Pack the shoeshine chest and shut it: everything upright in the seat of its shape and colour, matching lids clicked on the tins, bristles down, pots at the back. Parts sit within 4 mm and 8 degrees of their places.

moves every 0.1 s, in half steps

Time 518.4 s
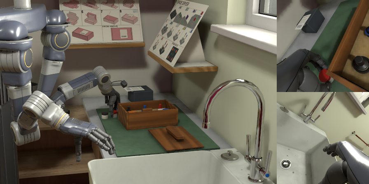C515 R468641579534594495593466486096t515488623i521606624m504606625r487607622l472604602e397644638 L471669774500600500468500405029t515477624i524434626m506431625r490460566l478461560e398645712

L498496499t500501500i500501499m500504500
L498474499m500504501
L498448499m500504501
L498424499i499500500m500505500
L501410496t500496499m500502499
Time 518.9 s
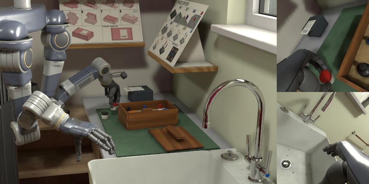C515 R468641579534594495593466486096t515488623i521606624m504606625r487607622l472604602e398644638 L471657774500600500468500405029t515479625i524434625m507436626r490460566l478461560e402646716

L517414476500504500500t500490498i499502499m500503498r500500499l501500499
L533430451500508500500t501485497i499505499m499505497r500500497l501500497
L544456434500510500500t501485497i499506499m499507497
L553478424500510500500r500500497l501500497
L556494421500510500500i500507498r500500497l501500497
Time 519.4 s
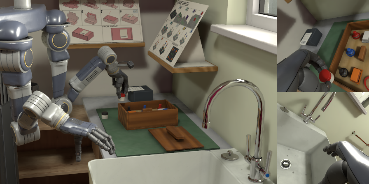C515 R468641579534594495593466486096t515488623i521606624m504606625r487607622l472604602e398644638 L483643758500600501460501408026t516476624i523435625m506435625r490460562l479461556e416647726

L555502420498510499500t500487497e535496523
L550508427498510501500r500500497l500500498
L543514438500510500500r500499497l500500498
L533516451498508499500
L520514468498506499500
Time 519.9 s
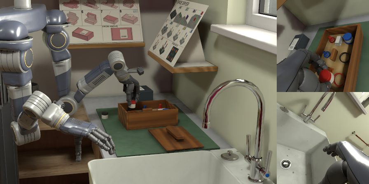C515 R468641579534594495593466486096t515488623i521606624m504606625r487607622l472604602e398644638 L495647741500600500453500412025t515476624i524435625m506436625r490459558l479461553e424646729

L508508486t501489498i499505499m500506498r500499498l500499499
L501502496t501491498i499504499m500505498
Ll500499499
Lr499499499l500499499
L498502501l500499499
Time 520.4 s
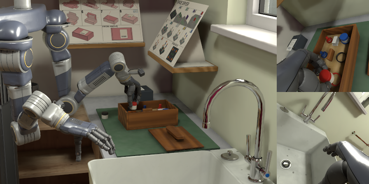C515 R468641579534594495593466486096t515488623i521606624m504606625r487607622l472604602e398644638 L496647740500600500452500412026t515476624i524435625m506436625r490458556l478459551e424646729

L499518504499500498500
L500534506499500496500
L501540504
L498540501
L498530499
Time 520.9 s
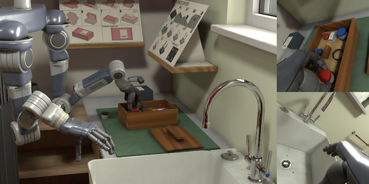C515 R468641579534594495593466486096t515488623i521606624m504606625r487607622l472604602e398644638 L496657740501600499452500412026t515476624i524435625m506436625r490458556l478459551e416647727

L498520499
L498510499
hold
hold
L500500500t500493499i499503499m500503499r500499500
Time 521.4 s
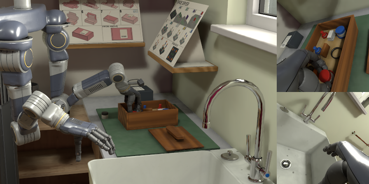C515 R468641579534594495593466486096t515488623i521606624m504606625r487607622l472604602e398644638 L496659740502600500452500412026t515476624i524435625m506436625r490458556l478459551e414647726

L500502500t500498500i500501500m500501500
Lt500501500i500499500m500499500r500501500
Lt500502500i500498500m500498500r500501500
Lt500503500i500496500m500496500
Lt500504500i500496500m500496500
Lt500502500i500495500m500494500r500500502l500501501
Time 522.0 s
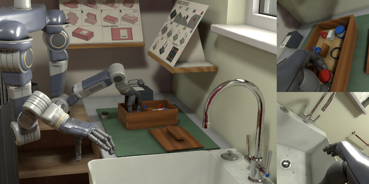C515 R468641579534594495593466486096t515488623i521606624m504606625r487607622l472604602e398644638 L496659740502600499452500412034t515480624i524431625m506432625r490458556l478459551e414647726

L496496501i500495500m500494500r500500504l500501503
L490482505t500502500i500494500m500493500r500501503
L482464513r500501506l501501506
L462454529
L443454544r500500504
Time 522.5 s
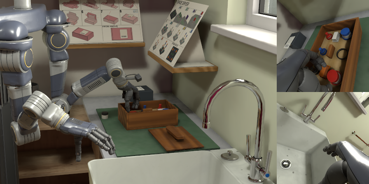C515 R468641579534594495593466486096t515488623i521606624m504606625r487607622l472604602e398644638 L492653744502600499452501412043t516482624i524424625m506423625r490460563l478461557e414647726

L431464551r500500502l500500502
L427476556501500502500r500500502
L427492558
L427506556
L429524552
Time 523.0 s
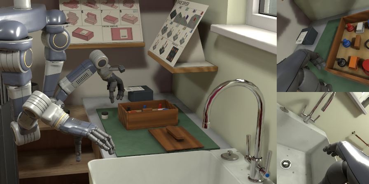C515 R468641579534594495593466486096t515488623i521606624m504606625r487607622l472604602e398644638 L473648759501600500452500412044t515483624i524424625m506423625r490460566l478461559e402646717

L434540549
L446550541501500502500
L462554529e469478449
L478546517
L490536507
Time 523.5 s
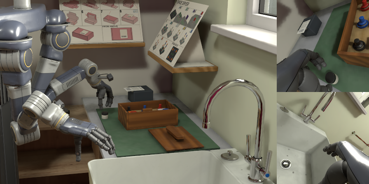C515 R468641579534594495593466486096t515488623i521606624m504606625r487607622l472604602e398644638 L461661769500600500452500412044t515483624i524424625m506423625r490460566l478461559e390640703

L495520503
hold
L498500499
hold
L498502499t500496500i500504500m500504500
L500514500t500495500m500505500
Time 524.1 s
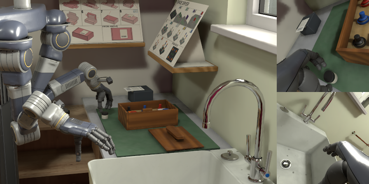C515 R468641579534594495593466486096t515488623i521606624m504606625r487607622l472604602e398644638 L460664769500600500452500412043t515482624i524425625m506424625r490460566l478461559e389639702

L500524500t500495500i500504500m500505500
L500524500t500496500i500504500m501505500
L498520499t500496500i500504500m501505500
L498512501t500496500i500504500m500505500
L498504501t500496500i500504500m500505500
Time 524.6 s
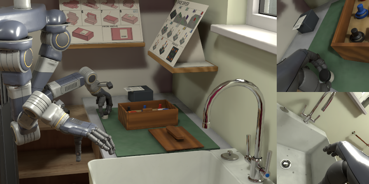C515 R468641579534594495593466486096t515488623i521606624m504606625r487607622l472604602e398644638 L460669769500600500452500412029t515476625i524431625m507432625r490460566l478461559e387638700

Lt500501500i500504500m500502500
L498498499t500497499i499500500
L498476499t500491498i499502499m500504498r500500498l501500499
L500448500t501484496i499504498m499506497r500500497l501499497
L509422496500504500500i500506498
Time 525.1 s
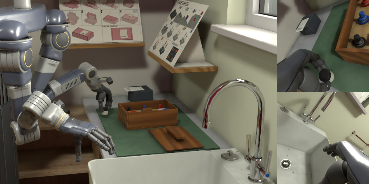C515 R468641579534594495593466486096t515488623i521606624m504606625r487607622l472604602e398644638 L461662769500600500452500412026t515474624i523432625m506434625r490460564l479460557e389639702

L521410492500508500500m500507498r500500497l501500497
L543420481500512500500i499507499r500500497l500500498
L567436471498516499500l500500498
L583456466498518499500r500500497l500500498
L588472463500520500500
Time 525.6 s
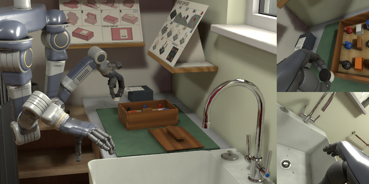C515 R468641579534594495593466486096t515488623i521606624m504606625r487607622l472604602e398644638 L477644762500600500440500420026t515474624i523433625m507434625r490460560l479460554e407646720

L591484460500520500500r500499497l500499498
L593492458500520500500
L593500458500520500500
L591508460499520498500r500499498l500499499
L583512464499518498500
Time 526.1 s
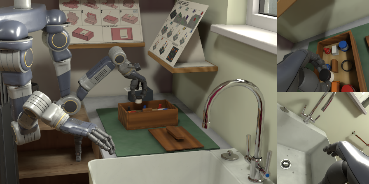C515 R468641579534594495593466486096t515488623i521606624m504606625r487607622l472604602e398644638 L503644750499600500426500433026t515474624i523433625m507434625r490458557l478459552e425645730

L572514469501516498500
L555514474501514498500r499498499l500500499
L536514483499512498500
L515508492
hold
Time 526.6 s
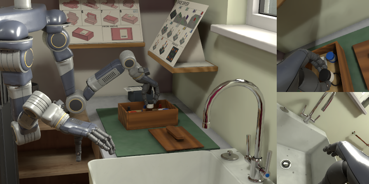C515 R468641579534594495593466486096t515488623i521606624m504606625r487607622l472604602e398644638 L515648745500600500419500441026t515474624i523433625m507434625r489457555l478458551e431644732

L498498501
hold
hold
hold
L498518499
L498536501
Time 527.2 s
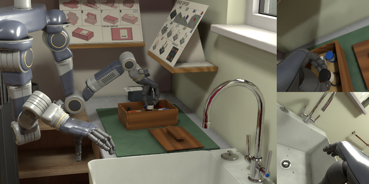C515 R468641579534594495593466486096t515488623i521606624m504606625r487607622l472604602e398644638 L515650745500600500420500441026t515474624i523433625m507434625r489457555l478458551e430644732

L498542501
L498540499
L498532499
L498520499
L498508501
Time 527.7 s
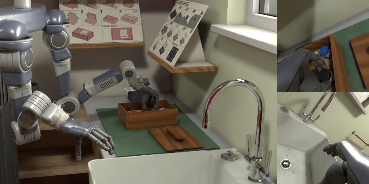C515 R468641579534594495593466486096t515488623i521606624m504606625r487607622l472604602e398644638 L515659745500600500420500441026t515474624i523433625m507434625r489457555l478458551e424645729

hold
hold
hold
L498500499t500494499i500503499m500504499
L498502499t500499500i500501500m500501500
L498502499t500501500i500498500m500498500
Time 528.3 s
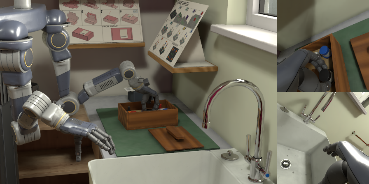C515 R468641579534594495593466486096t515488623i521606624m504606625r487607622l472604602e398644638 L514659746500600500420500441027t515475624i524432625m507433626r489457555l478458551e424646729

Lt500502500i500497500m500497500
Lt500503500i500496500m500496500
Lt500503500i500497500m500497500
Lm500496500r500502502l501501502
R498492499e501494498 L498492499i500499500r500501504l500501503e502494507
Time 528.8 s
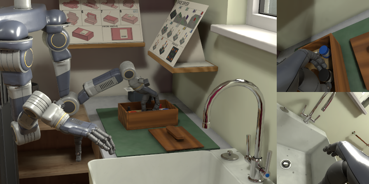C515 R468641579534594495593466486096t515488623i521606624m504606625r487607622l472604602e398644638 L514660745500600500420500441036t515478624i524428625m507428626r490458557l478459552e424646729

R498480499e501482498 L498480499r500502507l501502506e502480507
R496464499e499468498 L499464502r500500504l500500504e503466503
R496452501e498462493 L498452499r500500502l501500502e506458502
R498448499e497462489 L498446499r500500502l501500502e508458502
R498454499e498462491 L498452499e506458502
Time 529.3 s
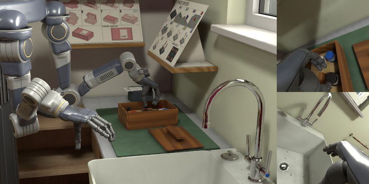C515 R468629579534594494593466486096t515488623i521606624m504606625r487607622l472604602e397636636 L515648745500600500420500441037t515479624i524428625m507427626r490459563l478460557e425637730

R498462499e500460500 L498460499r500500502l500500502e502460501
R498462501e499460502 L498462499r500500502l500500502e500460500
R498464501e501458504 L498464501e498460499
R498474499e502458515 L498474501r500501501e494462498
Lr500501501l501501500
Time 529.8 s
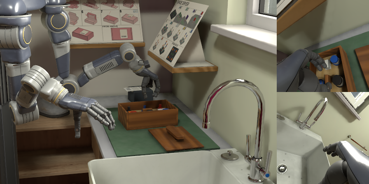C515 R468621579534594495593466486096t515488623i521606624m504606625r487607622l472604602e397625638 L515639745500600500420500441037t515479624i524428625m507427626r490459565l478460559e424626730

hold
L498500499
hold
hold
L511502478495506496500t500506500i500494500m500495500
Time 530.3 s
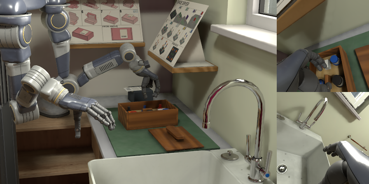C515 R468621579534594495593466486096t515488623i521606624m504606625r487607622l472604602e398624638 L515640745501600499419500441037t515479624i524427625m507427626r490460566l479461559e424626730

L524508455492512493500t500507500i500493500m500494500
L535520435488516492500
L544530421486518492500t500503500
L547536416486518492500
L545538415486516492500
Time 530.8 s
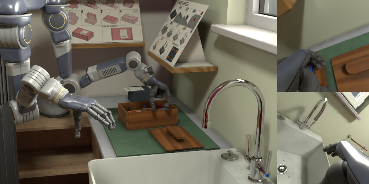C515 R468621579534594495593466486096t515488623i521606624m504606625r487607622l472604602e398624638 L527647724506599486411499455050t515486624i524421625m507421626r490460566l479461559e426625730

L545540417484516491500
L545540417484518491500
L543540425486516492500
L538538434487514494500
L527532450489512495500
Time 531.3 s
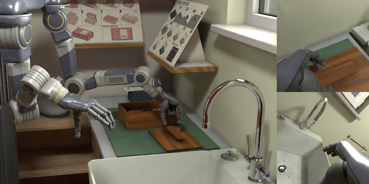C515 R468621579534594495593466486096t515488623i521606624m504606625r487607622l472604602e398624638 L538659703508596472405499468050t515486624i524421625m507421626r490460566l479461559e433624730

L518522468491510495500
L506512485
hold
hold
hold
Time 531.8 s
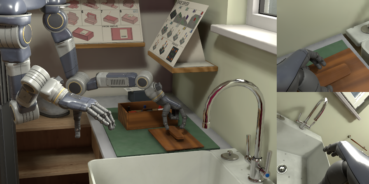C515 R468621579534594495593466486096t515488623i521606624m504606625r487607622l472604602e398624638 L540661700509595469404500471050t515486624i524421625m507421626r490460566l479461559e434623730

L499512502t500495500i500504500m500505500
L500524500t500494500i500505500m500506500
L500524500i500505500m500506500
L498516501t500496500i500505500m500506500
L498508501t500496500i500505500m500506500
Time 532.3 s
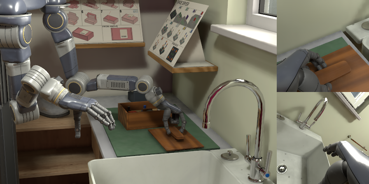C515 R468621579534594495593466486096t515488623i521606624m504606625r487607622l472604602e398624638 L540666700509595469404500471037t515480624i524427625m507428626r490460566l479461559e434623729

Lt500496500i500505500m500501499
Lt500501500i500505500
Lt500493498i500503499m499506498
Lt502477494i499510497m499513496r500500498l500499498
L498496499t503463488i498516495m499518494r500500497l501500497
L498470499t504460485i498518495m499519493l501500497
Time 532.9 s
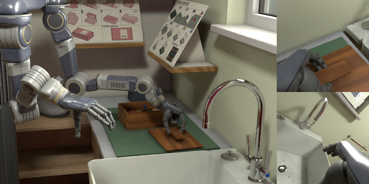C515 R468621579534594495593466486096t515488623i521606624m504606625r487607622l472604602e398624638 L540666700509595469404500471033t515479624i524431625m506430625r490460564l479461558e434623729

L498440501m499520493r500500497l501499497
L499412504499498498500r500500497l501500497
L496400507498494499500i497519494m500521492l500500498
L489412516500482500500r500499497l500500498
L480436527500468500500
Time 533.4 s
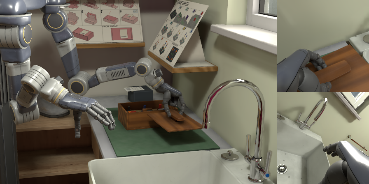C515 R468621579534594495593466486096t515488623i521606624m504606625r487607622l472604602e398624638 L539645702512595470406500465033t515477624i523430625m507430626r490460560l479461554e437623729

L475454536500464500500
L474464540500464500500r500499498l500499498
L473474544500462500500e493502504
L472484546500462500500
L471490548500464500500r500499499l500499499
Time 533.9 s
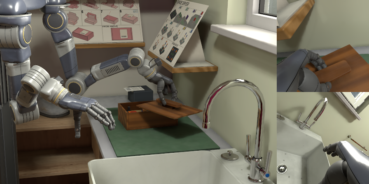C515 R468621579534594495593466486096t515488623i521606624m504606625r487607622l472604602e398624638 L533637714522594475425500434033t515477624i523430625m507430626r490458557l478459551e433624729

L470494547500464500500
L470496547500462500500
L470496547500462500500
L471496548499464502500
L471498548500464500500
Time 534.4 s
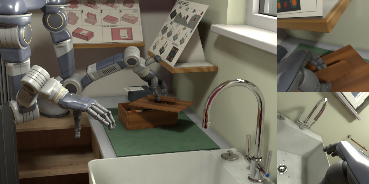C515 R468621579534594495593466486096t515488623i521606624m504606625r487607622l472604602e398624638 L526636727529594484453500412033t515477624i523430625m507430626r490457556l478459551e430625728

L471498548502464501500
L470498547502462501500
L471498548500462500500
L472500546500464500500
L472502546500464500500
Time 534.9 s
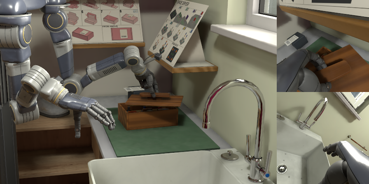C515 R468621579534594495593466486096t515488623i521606624m504606625r487607622l472604602e398624638 L519636741533594496486500401033t515477624i523430625m507430626r490457556l478459551e429625728

L473504544500462500500
L475506543500462500500
L476510539499464502500
L478514531500466500500
L484514525502470501500
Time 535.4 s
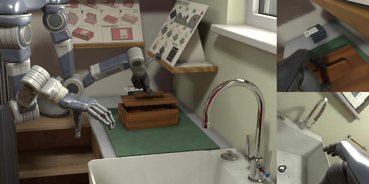C515 R468621579534594495593466486096t515488623i521606624m504606625r487607622l472604602e398624638 L512639753532595507521500402033t515477624i523430625m507430626r490457556l478459551e431624728

L490508514502482501500m498522490
L495502503
hold
hold
L498512501500504500500
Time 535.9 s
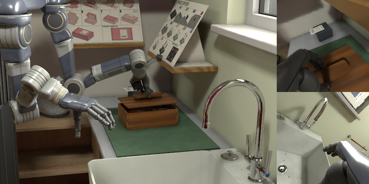C515 R468621579534594495593466486096t515488623i521606624m504606625r487607622l472604602e398624638 L511641755531595510529500404032t516478624i523430625m505430625r490457556l478459551e432624728

L499524502500508500500
L498522501
L498512499t502462485i499519494m501521491
L498508499
L498506499
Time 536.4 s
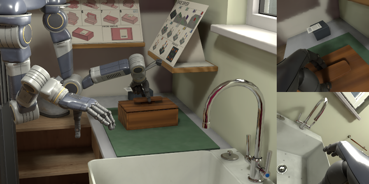C515 R468621579534594495593466486096t515488623i521606624m504606625r487607622l472604602e398624638 L512646755531595509526500403032t515478624i524430625m507430625r490457556l478459551e429625727

hold
L496500499
hold
hold
L498498499499500502500
L496496499
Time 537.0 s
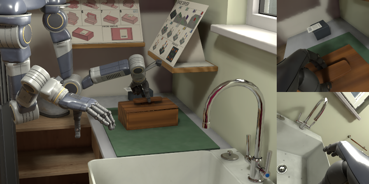C515 R468621579534594495593466486096t515488623i521606624m504606625r487607622l472604602e398624638 L511647755531595509526500404032t516478624i524431625m507430625r490457556l478459551e429625727

L496498499
L496500499500500500500
L498502499
hold
hold
L498500499t501471491i498514497m498516494
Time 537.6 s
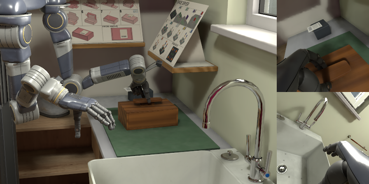C515 R468621579534594495593466486096t515488623i521606624m504606625r487607622l472604602e398624638 L511647755530595509527500404033t515478624i524430625m507430625r490457556l478459551e429625727

Lt500490498i499505499m499506498
Lt500501500i500499500m500499500
Lt500502500i500498500m501498500
Lt500503500i500497500m501497500
Lt500503500i500496500m501496500
Lt500511500i500489500m500489500r500501502l500500503
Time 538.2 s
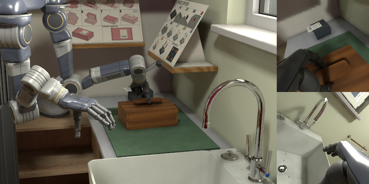C515 R468621579534594495593466486096t515488623i521606624m504606625r487607622l472604602e398624638 L511647755530595509526500404040t516482624i524427625m508426625r490457556l478459551e429625727

Li500489500m499489500r500502506l500501503
Lr500500505l501502506
Lt500502500r500501503l500501503
Lr500500502l500500502
Lr500500502l500500502
Lr500500502
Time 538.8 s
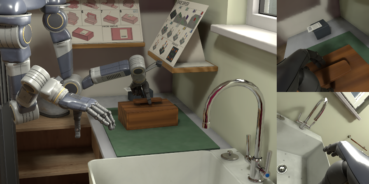C515 R468621579534594495593466486096t515488623i521606624m504606625r487607622l472604602e397624638 L511647755530595509526500404061t515491625i524416625m507415625r490459564l478460558e429625727

Lr500500502
Lr500500502l501500501
Lr500500502l501500501
Lr500501501
L498496501l500501501
L498492501
L496480499
L494466498
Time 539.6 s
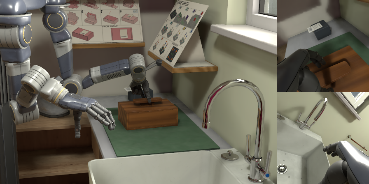C515 R468621579534594495593466486096t515488623i521606624m504606625r487607622l472604602e398624638 L511645755530595509527500404061t515491625i524416625m507415625r490460566l479461560e429625727

L484450497502510501500
L470438495500522500500
L455440491500530500500
L447450489500530500500
L453464490500526500500
